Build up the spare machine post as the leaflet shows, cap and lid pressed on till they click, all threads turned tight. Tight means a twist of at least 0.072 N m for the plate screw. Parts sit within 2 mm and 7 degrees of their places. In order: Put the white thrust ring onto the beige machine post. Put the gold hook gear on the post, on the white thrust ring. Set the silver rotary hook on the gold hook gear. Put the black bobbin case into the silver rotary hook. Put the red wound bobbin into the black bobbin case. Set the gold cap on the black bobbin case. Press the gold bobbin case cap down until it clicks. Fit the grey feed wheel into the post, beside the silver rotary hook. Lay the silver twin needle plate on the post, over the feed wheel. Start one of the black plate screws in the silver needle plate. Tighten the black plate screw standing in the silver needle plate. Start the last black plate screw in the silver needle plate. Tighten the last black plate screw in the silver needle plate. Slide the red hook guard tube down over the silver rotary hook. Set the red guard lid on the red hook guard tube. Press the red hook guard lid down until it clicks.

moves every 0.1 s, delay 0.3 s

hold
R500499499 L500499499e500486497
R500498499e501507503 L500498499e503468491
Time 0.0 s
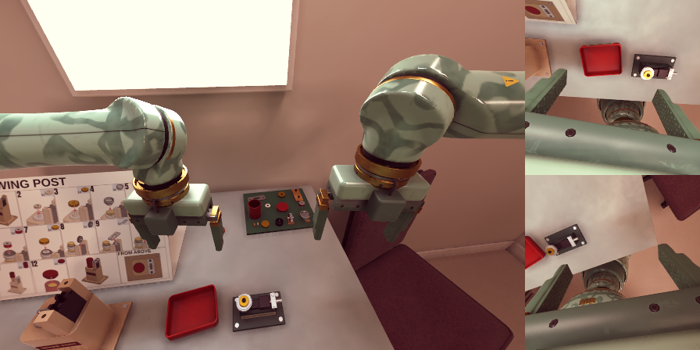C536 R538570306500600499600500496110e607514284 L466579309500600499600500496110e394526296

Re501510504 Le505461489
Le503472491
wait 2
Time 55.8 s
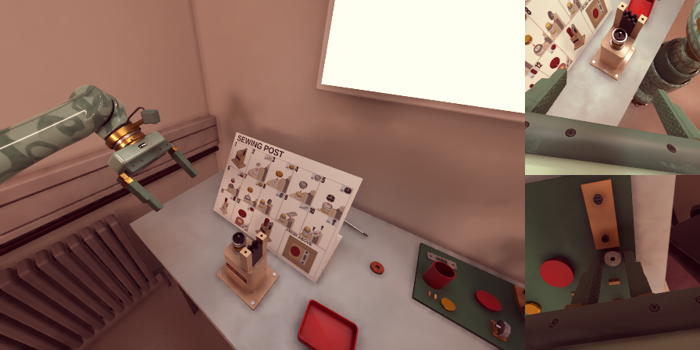C536 R652630295498600501582503443030e638539233 L454571340562575478466500406110e384545290

R500500500500500500487
hold
hold
hold
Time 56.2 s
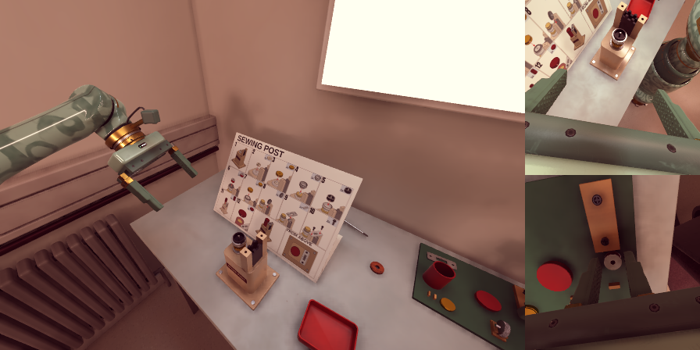C536 R652631295498600501582503443023e638540233 L454571340562575478466500406110e384545290

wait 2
R500488499500506500500
R500475499500511499500e497467505
R499467499500515499500e496463505
R496468498500516500500
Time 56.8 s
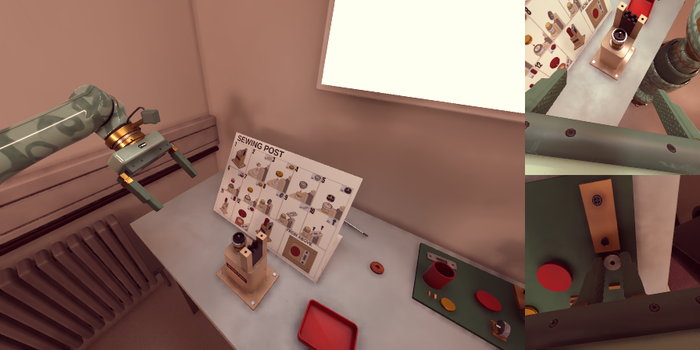C536 R652630295498600501581503441021e638538233 L454571340562575478466500406110e384545290

R493469499500517500500
R489472498500517500500
R484475497500516500500
R480478496500516500500
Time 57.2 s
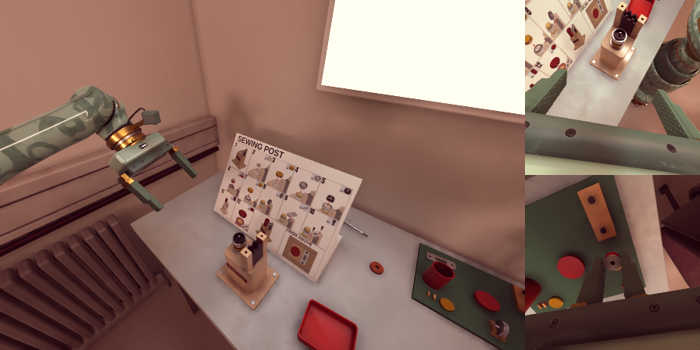C536 R651618295499600502565502424021e636524234 L454572340562575478466500406110e385545290

R480481496500515500500
R482484497500513501500
R488490498500508501500
hold
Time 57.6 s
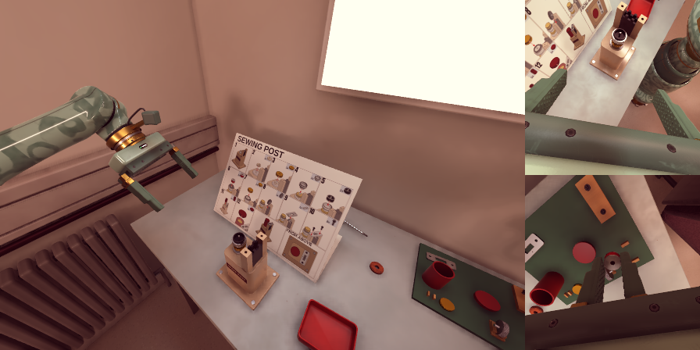C536 R644608294500600501546501411021e633514232 L454572340562575478466500406110e385545290

hold
hold
hold
hold
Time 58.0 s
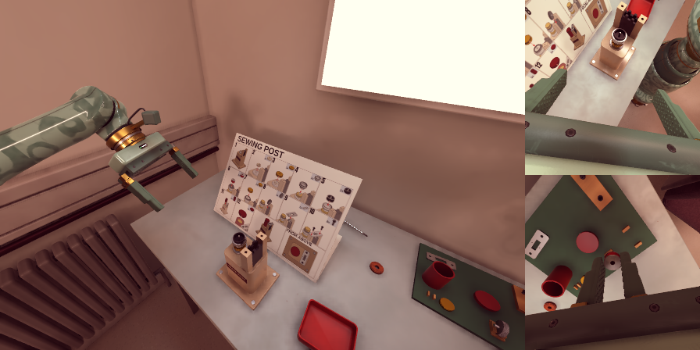C536 R641606293499600501540501408021e632512231 L454572340562575478466500406110e385545290

R500500500
R500500501
hold
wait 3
R498500498500501500500
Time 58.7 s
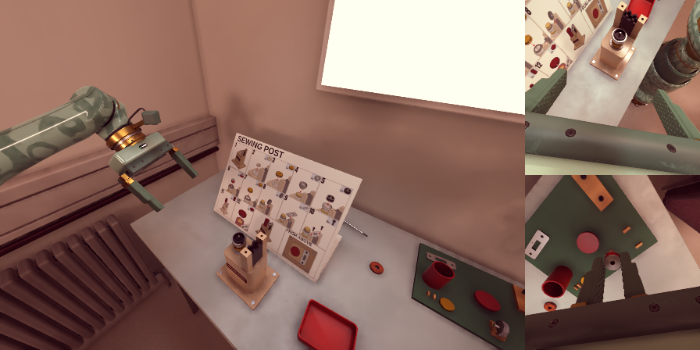C536 R641606294499600501540501408021e632512232 L454572340562575478466500406110e385545290

R496501497500504500500e500501497
R493502495500506500500e502505494
R489504494499509500500e504509491
R485504494500511500500e505513489
R481506494500512500500e505516489
R476506495500512500500e506520490
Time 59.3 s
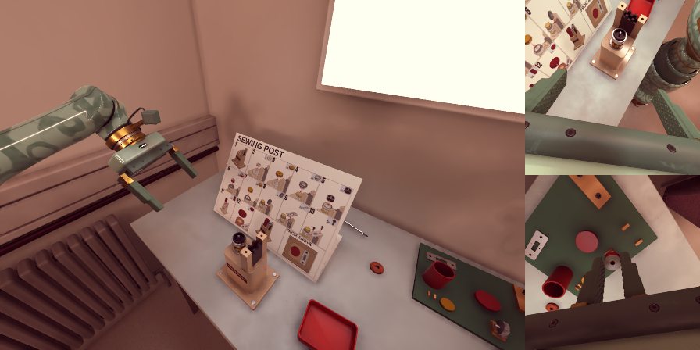C536 R639606292499600501535501406021e633513230 L454572340562575478466500406110e385545290

R472506498499513500500e507524493
R469504501500512500500e508531494
R467504503500511501500e507533499
R465501506500510501500e506534503
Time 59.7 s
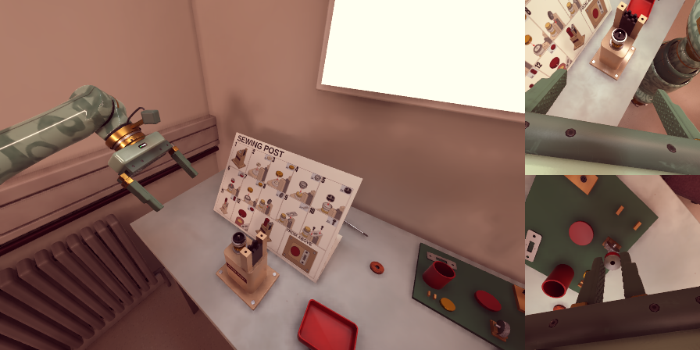C536 R630608290500600500518500402021e635522225 L454571340562575478466500406110e385545290

R464499507500509500500e504532510
R463496509500508500500e503529516
R463494509500507500500e501524519
R464491510500505501500
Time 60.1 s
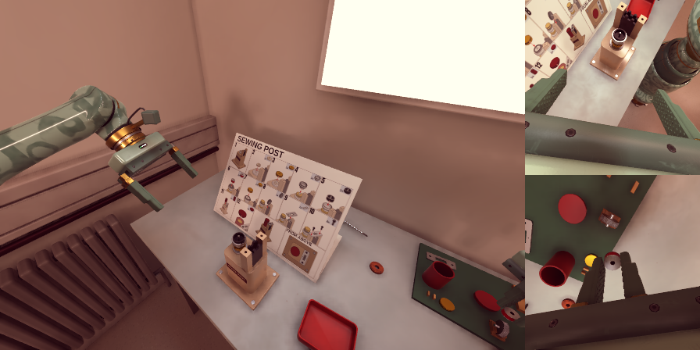C536 R616610292499600500502500400021e638536226 L454571340562575478466500406110e385545290

R465488510500505501500e499518525
R466486509500505501500e497511528
R468484509500504500500e496504529
R470482508500504500500e495498529
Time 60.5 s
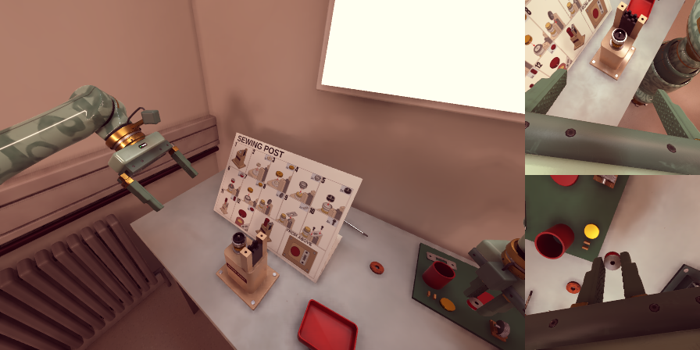C536 R601607296499600499493499400021e638545235 L454571340562575478466500406110e385545290

R472480507500504500500e495495526
R475479505500504500500e495492523
R478479503500504501500e495489519
R482480503500505501500e496487515
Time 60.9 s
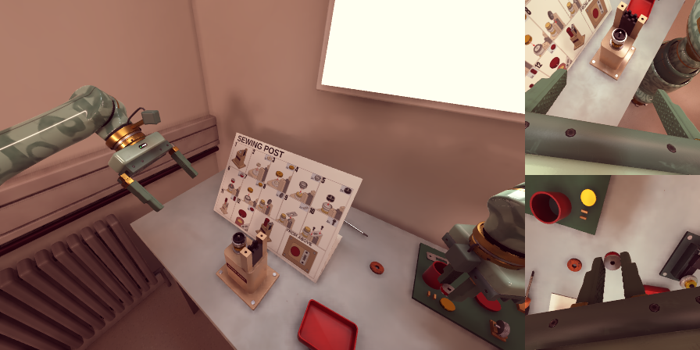C536 R588600299500600499487499401021e636545246 L454571340562575478466500406110e385545290

R485481502500505500500e497486512
R488482501500505500500e497487510
R491484500500504500500e497489508
R494487500500504500500e498491505
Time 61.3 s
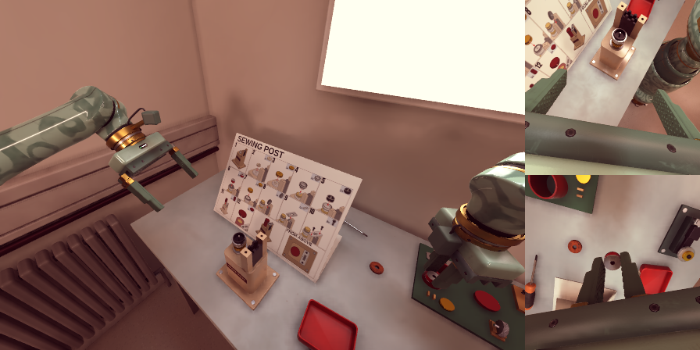C536 R580592301500600499480499402021e634540254 L454572340562575478466500406110e385545290

R496490500500503500500e499491502
R498493499500502500500
R499496499
hold
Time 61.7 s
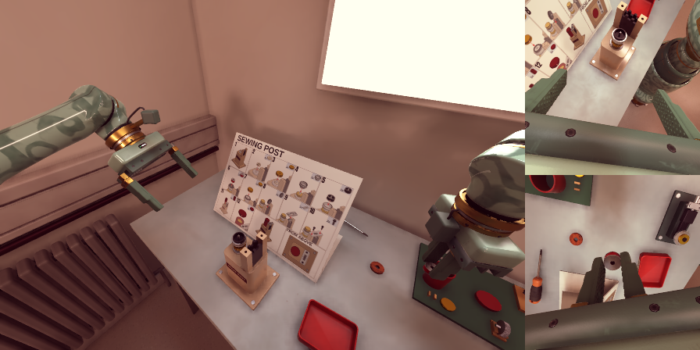C536 R576585301500600499474499403021e633535256 L454571339562575478466500406110e385544290

hold
hold
hold
hold
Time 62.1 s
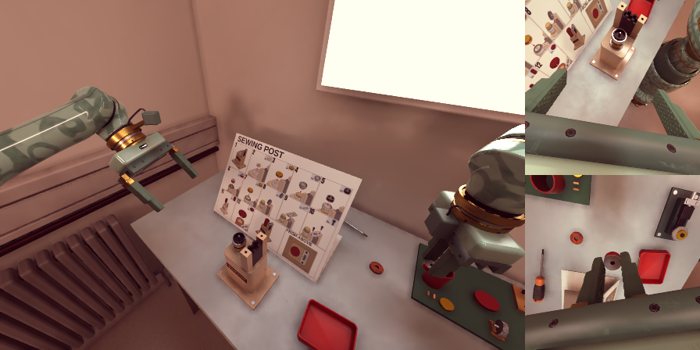C536 R576585301500600499473499404021e633535256 L454572340562575478466500406110e385545290

R483500504
R465499509
R451499513
R445499514501500501500
R443499515
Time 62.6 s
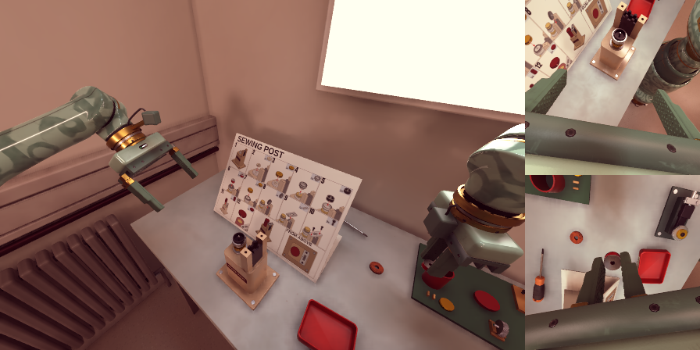C536 R574585302500600499473499404021e632535259 L454572340562575478466500406110e384545290

R443499515
R442499515
R442499515
R442499515
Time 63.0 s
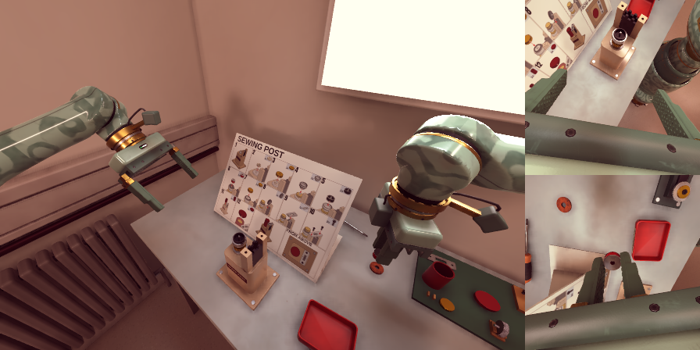C536 R550584308500600499473499404021e615533284 L454572340562575478466500406110e385545290

R443499515
R443499515
R443499515
R442499515
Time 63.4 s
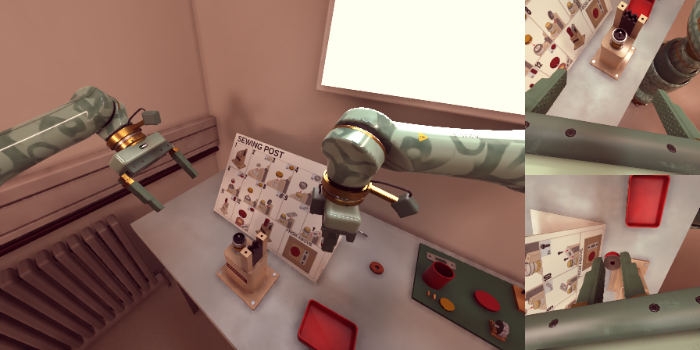C536 R526584314500600499473499404021e594532299 L454572340562575478466500406110e385545290

R443500515
R448502514
R456506513
R472515509
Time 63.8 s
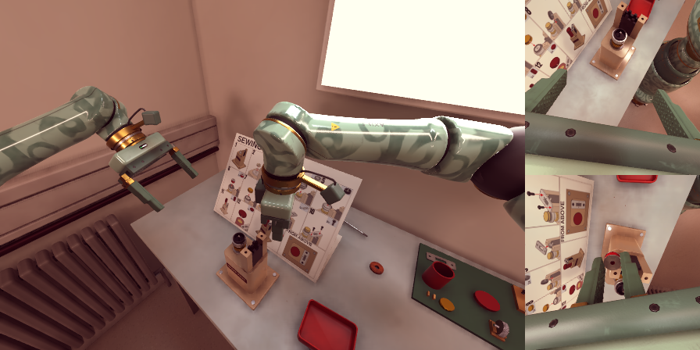C536 R502584320500600498473499404021e570531306 L454572340562575478466500406110e385545290

R486521505
R496516502
hold
hold
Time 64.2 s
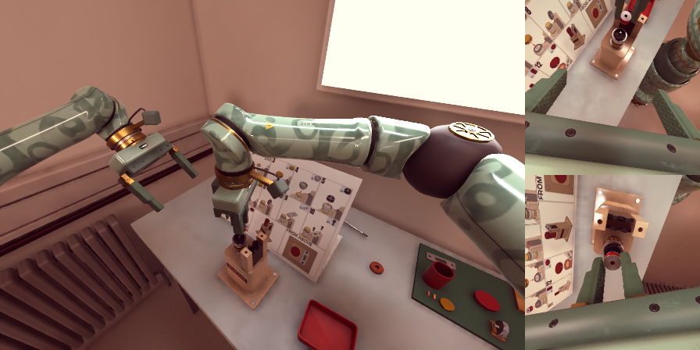C536 R487587325500600499473499404021e558533307 L454572340562575478466500406110e385545290

hold
hold
hold
R501499499
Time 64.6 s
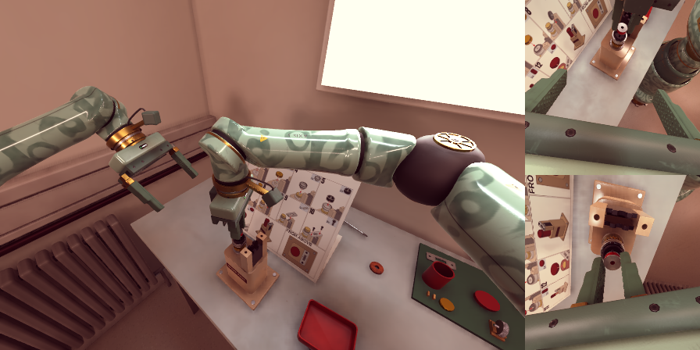C536 R486591325500600499473499404021e556536307 L454572340562575478466500406110e385545290

hold
hold
R501500500
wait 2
R500501499
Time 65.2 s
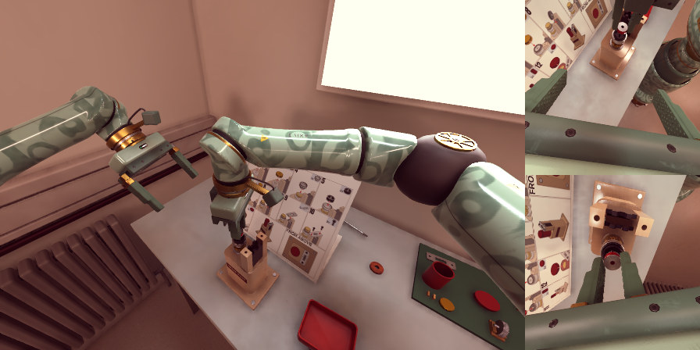C536 R486591325500600499473499404021e557535307 L454572340562575478466500406110e385545290

R500503499
R500503500
R500502500
hold
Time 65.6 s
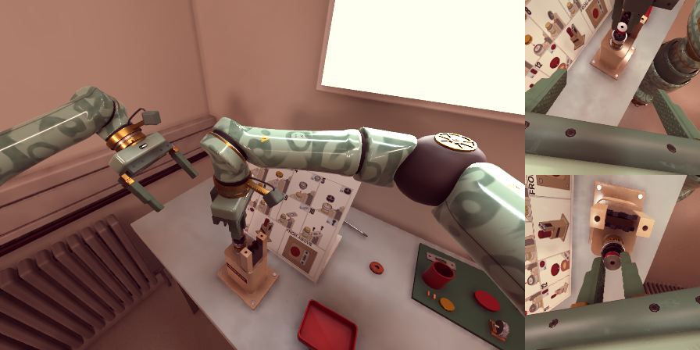C536 R486592325500600499473499404021e557536307 L454572340562575478466500406110e385545290

hold
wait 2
R499500499
R499504499
R500507499
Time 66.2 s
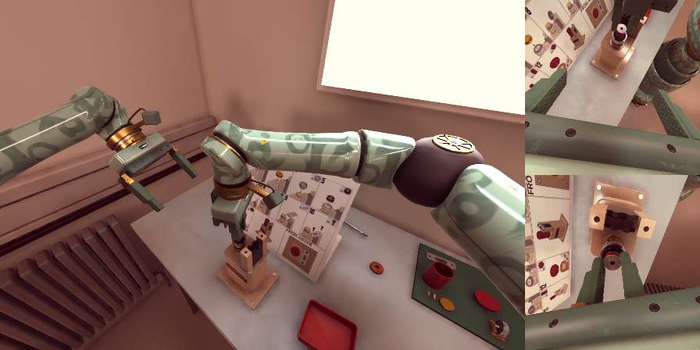C536 R486593325500600499473499404021e557536307 L454572340562575478466500406110e385545290

R500508500
R500506500
R500503499
hold
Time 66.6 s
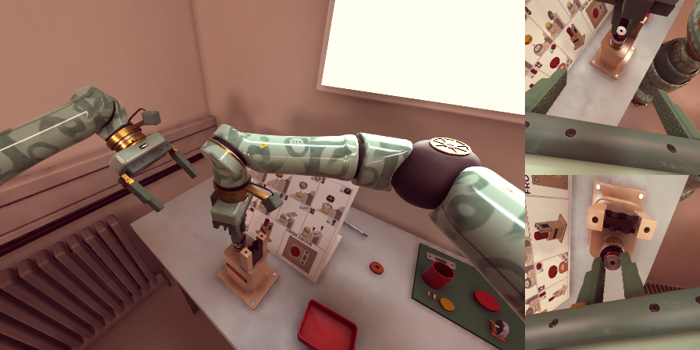C536 R486595325500600499473499404021e556538307 L454572340562575478466500406110e385545290

hold
hold
R500499500500500500510
R500499500500500500507
hold
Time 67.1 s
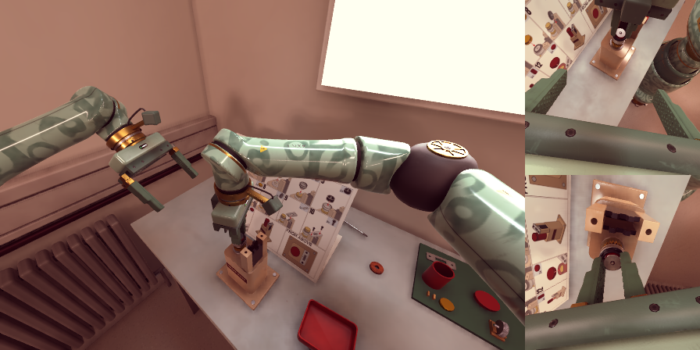C536 R486596325500600499473499404021e556538307 L454572340562575478466500406110e385545290

hold
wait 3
R503483499
R508469498500501500508
R526471495500503500500
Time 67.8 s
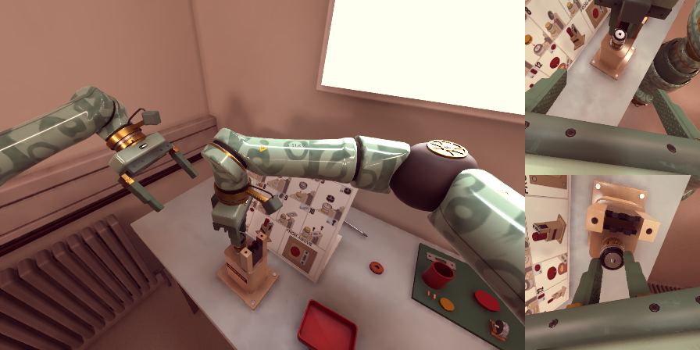C536 R486596325500600499473499404028e556538307 L454572340562575478466500406110e385545290

R544485491500506500500
R555496491500507501500
R558502490500507501500
R557507490499508500500e557509487
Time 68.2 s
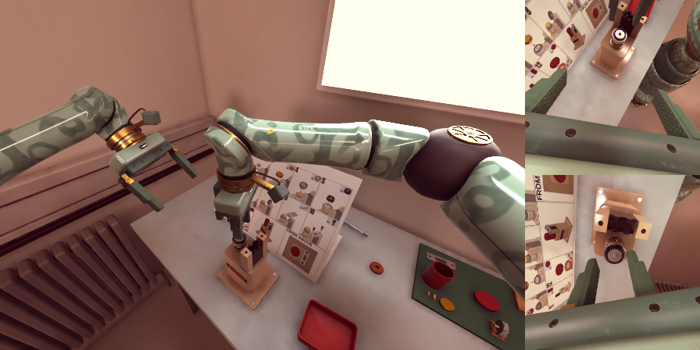C536 R493587324500600499471499404036e567532306 L454572340562575478466500406110e385545290

R557511489499509499500e555511483
R557514490499508499500e552511479
R557514490500508500500
R556515490500508500500
